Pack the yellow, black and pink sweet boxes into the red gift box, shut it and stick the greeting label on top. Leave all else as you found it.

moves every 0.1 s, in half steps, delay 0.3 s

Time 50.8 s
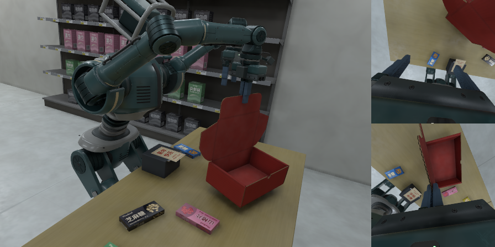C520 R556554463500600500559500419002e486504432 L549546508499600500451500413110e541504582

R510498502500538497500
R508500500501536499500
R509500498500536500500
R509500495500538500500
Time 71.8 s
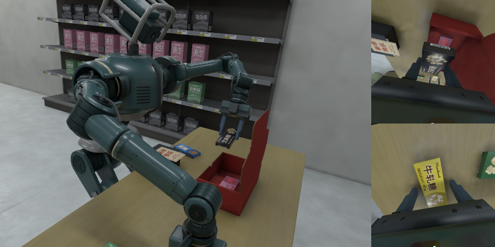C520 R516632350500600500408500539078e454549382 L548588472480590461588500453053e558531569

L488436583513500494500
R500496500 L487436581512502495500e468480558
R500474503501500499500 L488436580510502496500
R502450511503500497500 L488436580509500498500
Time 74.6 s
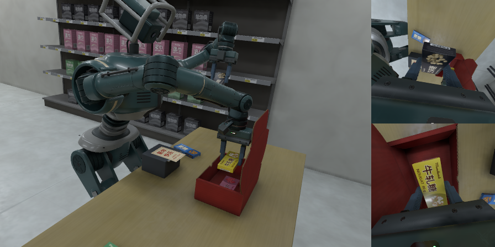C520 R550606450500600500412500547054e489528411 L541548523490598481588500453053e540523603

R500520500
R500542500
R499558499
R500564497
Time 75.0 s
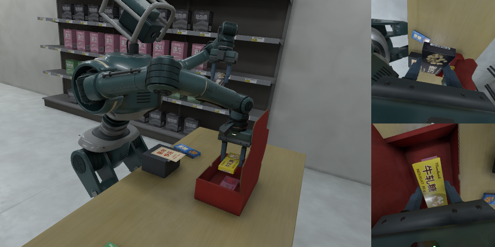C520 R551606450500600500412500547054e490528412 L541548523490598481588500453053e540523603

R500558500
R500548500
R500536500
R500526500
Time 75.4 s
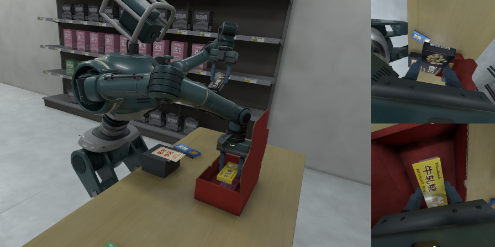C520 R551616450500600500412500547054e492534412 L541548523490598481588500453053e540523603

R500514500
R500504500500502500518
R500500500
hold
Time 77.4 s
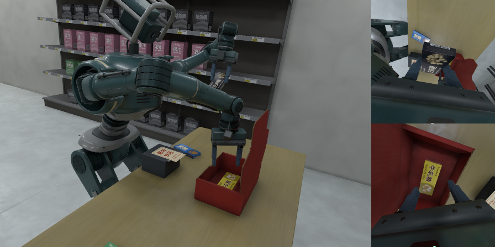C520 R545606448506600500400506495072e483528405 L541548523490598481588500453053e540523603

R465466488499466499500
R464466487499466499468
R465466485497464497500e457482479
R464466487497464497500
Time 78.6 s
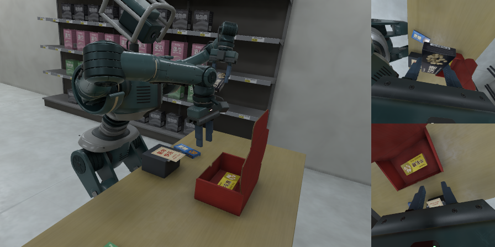C520 R522583439512599503438510423040e457521390 L541548523490598481588500453053e540523603

R467466487499464499500
R467466487497464497500
R465466488497464497500
R465466488499464499500
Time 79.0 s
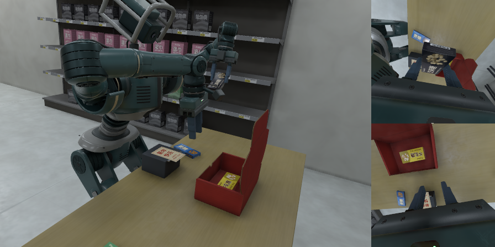C520 R515576436513599505458510410040e448521386 L541548523490598481588500453053e540523603

R467466490499464499500e466500495
R468468488497464500500e468498497
R468468488499464499500
R468470488499464499500
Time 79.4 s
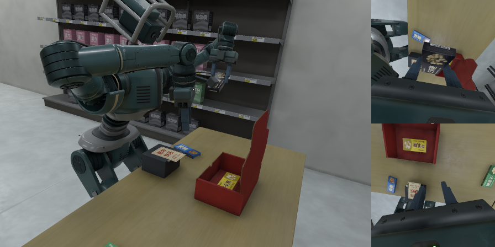C520 R507568433514599507489509401040e439522384 L541548523490598481588500453053e540523603

R468470488497464497500
R469472490497464497500
R471472491499464499500
R474474491500464497500
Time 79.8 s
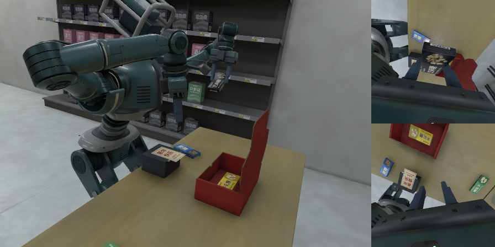C520 R500561430513599510517507402040e432523383 L541548523490598481588500453053e540523603

R476476492500464497500
R479480492499464499500
R481482493497464497500
R482484495499464496500
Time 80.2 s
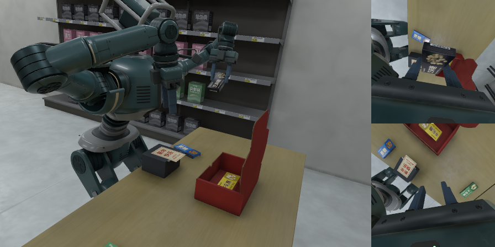C520 R493554428513598512544505410040e427525382 L541548523490598481588500453053e540523603

R485486495500464497500e486502499
R488488495500464497500
R490492498500466497500
R494496500500468497500
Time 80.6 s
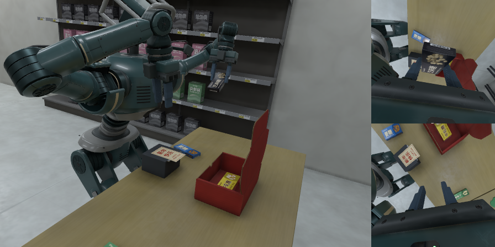C520 R489550426512598514567503426040e424527382 L541548523490598481588500453053e540523603

R497496500500474497500
R497498500500482497500
hold
R500500500
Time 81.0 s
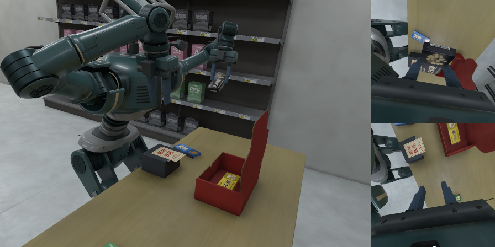C520 R487548426510598517584501446040e423528382 L541548523490598481588500453053e540523603

hold
hold
hold
B494505500
B483512501
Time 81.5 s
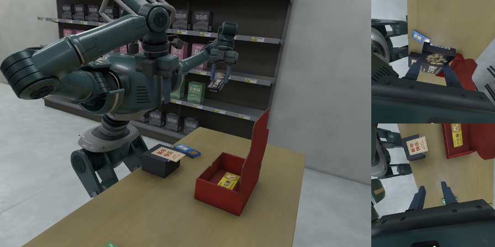C520 R486548425510598518588500453040e423528382 L541548523490598481588500453053e540523603

B472520501
B464526501
B460530501
B461529502
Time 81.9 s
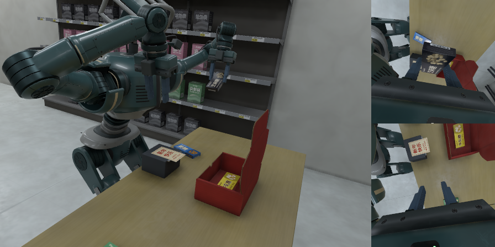C520 R484548430510598519588500453040e421528385 L539548528490598482588500453053e538523606

B465526501
B473520501
B484512501
hold
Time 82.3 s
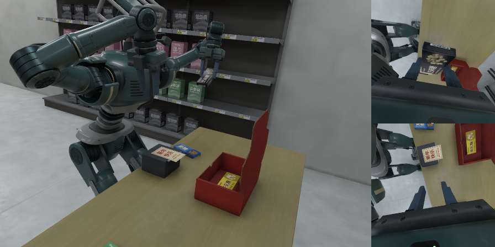C520 R475548451510598518588500453040e413528404 L529548548490598481589500454053e529523626

hold
hold
hold
hold
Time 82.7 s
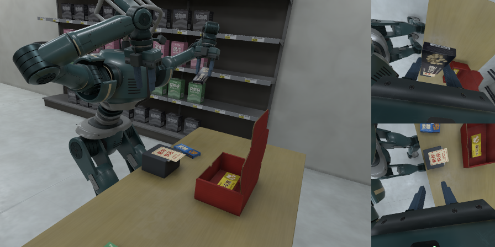C520 R472548457510598518588500453040e409528413 L526548555490598481589500454053e525523635

hold
R489520491500500500540
R477540483503500500500
R465558475504500499500
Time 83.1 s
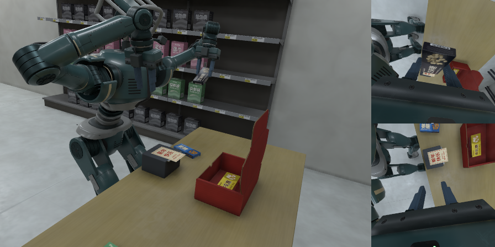C520 R473548457510598518588500453040e409528412 L526548555490598481589500454053e525523634

R458570468
R454576466503498500500
R454576466503498500500
R454576466501500499500
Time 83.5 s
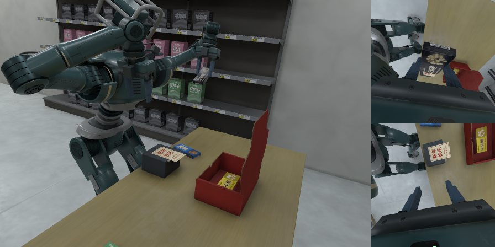C520 R467558453510597520588500453066e402535412 L526548555490598481589500454053e525523634

R454576466501500499500
R454578469
R455578470
R452578470501500499500e433536549
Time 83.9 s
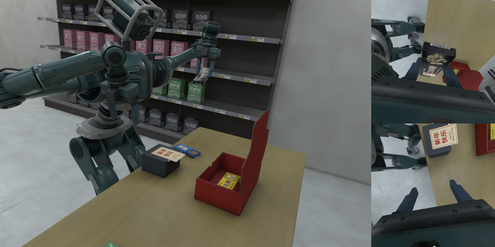C520 R457575445511597522589500454080e384547415 L526548555490598481589500454053e525523634

R449576470e440534550
R451576472e442526552
R449576473e453518550
R450578474e458514549
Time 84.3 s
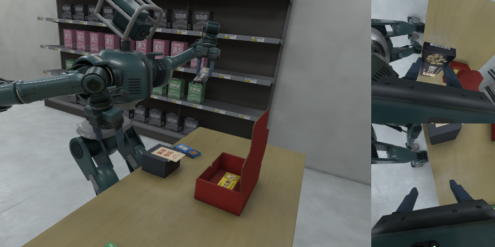C520 R446592438512596523589500454080e368555425 L526548555490598481589500454053e525523635

R454576479
R468566485500502500500
R482552492
R493528495
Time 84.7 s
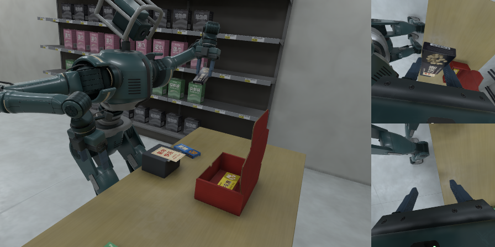C520 R437607433512596523589500454080e357560436 L526548555490598481589500454053e525523634

R499508499
hold
hold
hold
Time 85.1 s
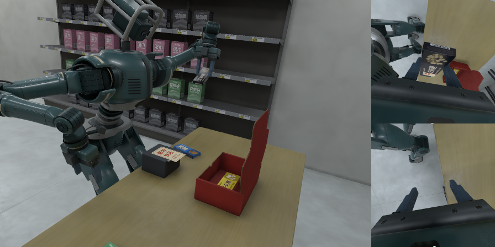C520 R432618430512596523588500453080e354560440 L526548555490598481589500454053e525523634

hold
hold
R501498499
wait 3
R527496503497500497500
R555492505493502495500
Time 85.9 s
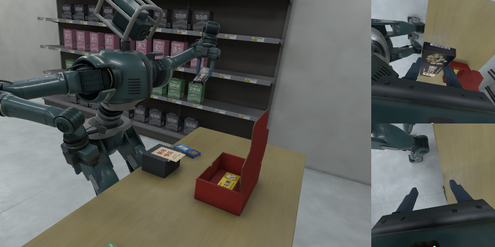C520 R432618430512596523588500453080e354560440 L526548555490598481589500454053e525523634

R580486506492504494500e551492443
R596482508492504494500e568488432
R603478507492504494500
R604476506492504494500
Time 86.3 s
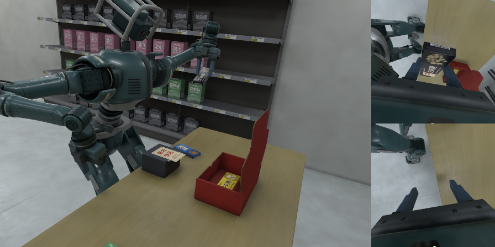C520 R438617431514597521588498453080e357559436 L526548555490598481589500454053e525523634

R602476506492502494500
R602476506490502495500
R603478505492504497500
R603480502493502498500e612458470
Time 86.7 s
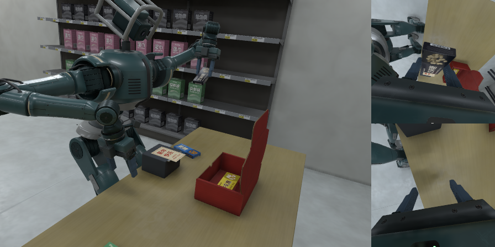C520 R463612433519597514586490450080e375554420 L526548555490598481589500454053e525523634

R602482500493502498500e612458481
R603482499492502500500e611470489
R603486499493502501500e608476498
R602490500493502501500e609476508
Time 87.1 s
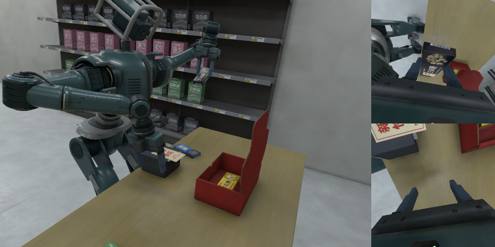C520 R486608434520598508585486450080e399546411 L526548555490598481589500454053e525523634

R603492505491500502500
R601492509493500504500
R600494516496500504500
R598496523497500505500
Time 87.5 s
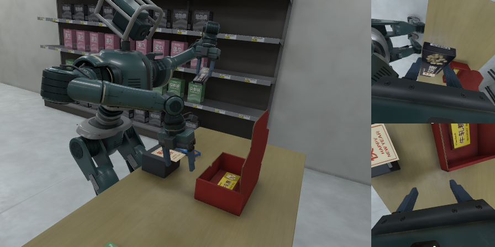C520 R509605434519598502585485449080e424539410 L526548555490598481589500454053e525523634

R596498532495500507500
R593502538497498508500
R585518545498498510500
R578534546498496510500
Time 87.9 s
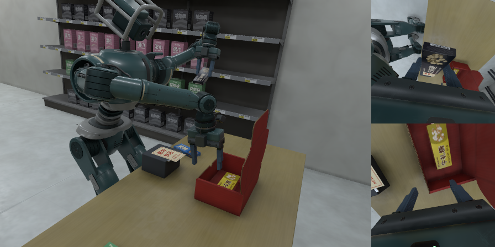C520 R531604439514599499585487449080e448538417 L526548555490598481589500454053e525523635

R562560539501496510500
R544580528502496511500
R523586517501496510500
R509580508500498506500
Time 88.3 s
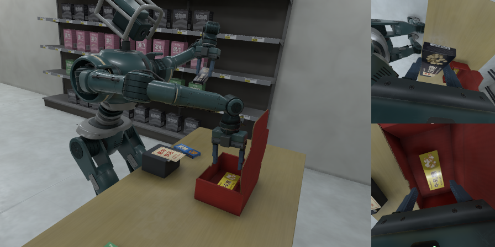C520 R549610449506600499587494451080e470541433 L526548555490598481589500454053e525523634

R503564500
R500546497500500500472
R499526499
hold
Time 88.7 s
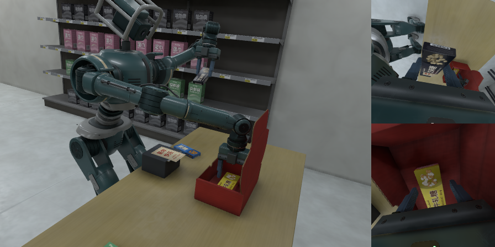C520 R554627453500600500588500453080e481554445 L526548555490598481589500454053e525523635

hold
hold
hold
R501496499
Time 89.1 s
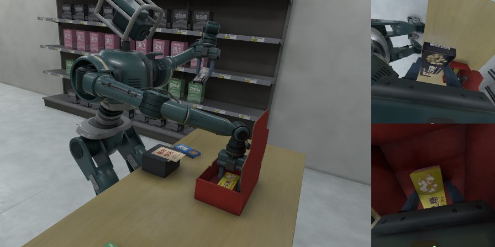C520 R554632453500600500588500453063e481557446 L526548555490598481589500454053e525523635

R501480499
R500460500
R493450495
R489448494501500499500
R490456495
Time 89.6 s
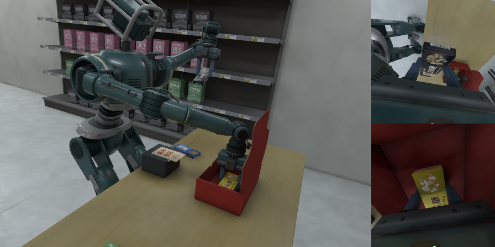C520 R554630452500600500588500453055e481556446 L526548555490598481589500454053e525523635

R493458498e494470490
R496446498e495464494
R496434496
R493448495
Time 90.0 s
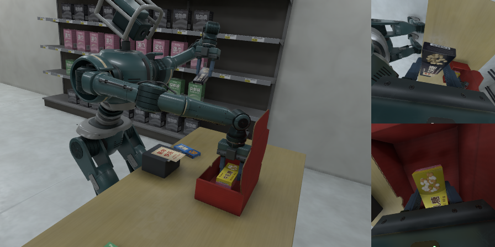C520 R552620451501600500588500453055e478550441 L526548555490598481589500454053e525523635

R496466496
R497484497
R500496500499502501500
hold
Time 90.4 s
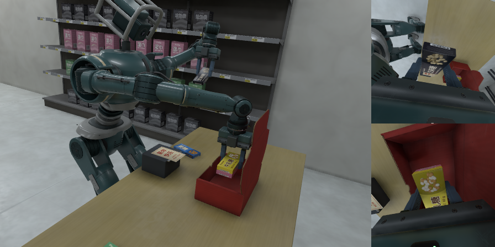C520 R551608450501600500588500453055e477543440 L526548555490598481589500454053e525523634

R500500500
hold
hold
hold
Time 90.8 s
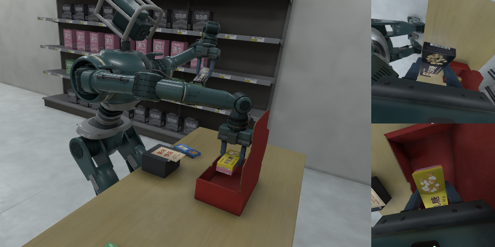C520 R551606450500600500588500452055e477542440 L526548555490598481589500454053e525523634

R499500499
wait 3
R503524500 L503526492
R506550498 L509556484
R504562496 L514580477500502500500
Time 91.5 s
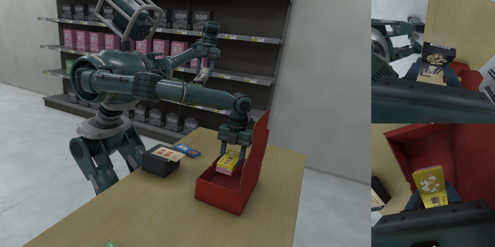C520 R551606450500600500588500452055e476542440 L526548555490598481589500454053e525523634

R501558499 L514590474
R500548500 L513582475500502500500e513516491
R500536500 L510564481e510508491
R500518500 L505534490
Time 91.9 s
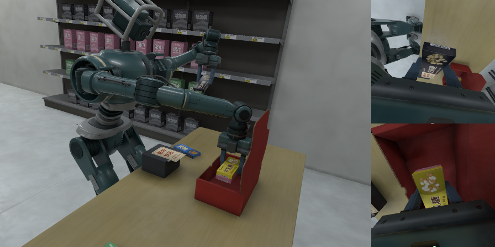C520 R551615449500600500588500452055e478547441 L528559551490598481588500453053e527527634

R500504500500500500517
hold
L500498500
hold
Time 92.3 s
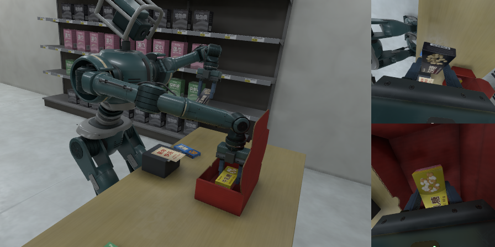C520 R551623449500600500588500452055e478551441 L530573547490598482588500452053e529529632

R500496500
R500476500
R496454501501500499500
R481434503506500498500
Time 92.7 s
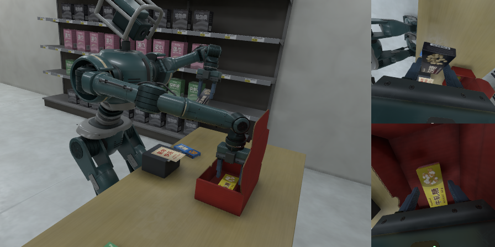C520 R551623449500600500588500452072e478551441 L530573547490598481588500453053e529529632

R464426505509500498500
R441432509510500496500
R424444511509500495468 L500500500
R413452511509500495500 L500500500501500499500
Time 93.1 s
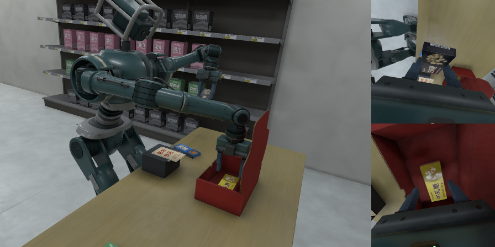C520 R550614450501600502588500452072e476546438 L530573547490598481588500453053e529529632

R409454512509500498500e419468449
R409454512507500499500e419470457
R409454512507500499500e419478463
R410454510507500499500e418484468
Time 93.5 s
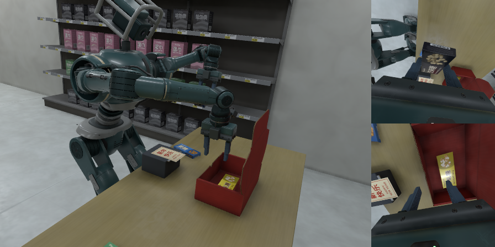C520 R534601452505600508588499452058e460538424 L530573547490598482588500453053e529529632

R410452510507500499500
R411452512504500499500
R411454512504500499500
R410454510506500500500
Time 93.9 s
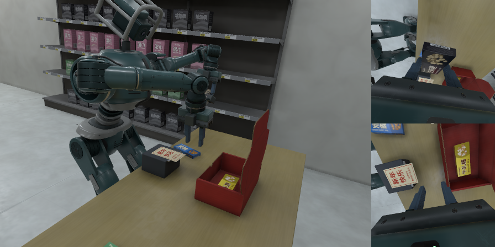C520 R514590454507599513588500452040e441532416 L530573547490598482588500452053e529529632

R412454509506500500500
R424460508504500499500
R443470508504500499500
R470484505
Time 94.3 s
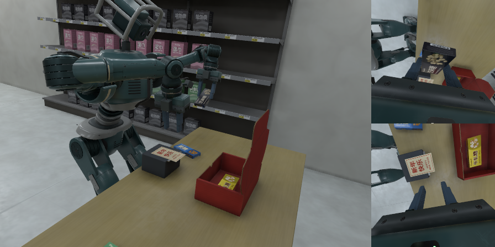C520 R495580456509598516588500452040e423532412 L530573547490598482588500452053e529529632

R490494501
hold
hold
B502498500
